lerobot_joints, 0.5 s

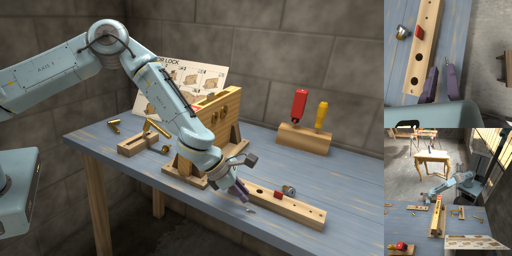R joints -9 61 -43 95 -49 -19 -82, 696 -252 52, 57 -41 -71, -60 -80 -1, 19. Torso joints 482. Base. Camera 353 -684 486, 36 83 -42, 92 -38 5
{"j1.pos": -8.6, "j2.pos": 60.5, "j3.pos": -43.1, "j4.pos": 94.6, "j5.pos": -48.9, "j6.pos": -19.1, "j7.pos": -82.5, "grip.pos": 27, "t1.pos": 481.9, "forward.pos": 0.0, "left.pos": 0.0, "turn_left.pos": 0.0}

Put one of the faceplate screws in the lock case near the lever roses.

{"j1.pos": -7.6, "j2.pos": 66.2, "j3.pos": -43.1, "j4.pos": 90.2, "j5.pos": -45.5, "j6.pos": -18.6, "j7.pos": -81.7, "grip.pos": 27, "t1.pos": 481.9, "forward.pos": 0.1, "left.pos": 0.0, "turn_left.pos": 0.0}
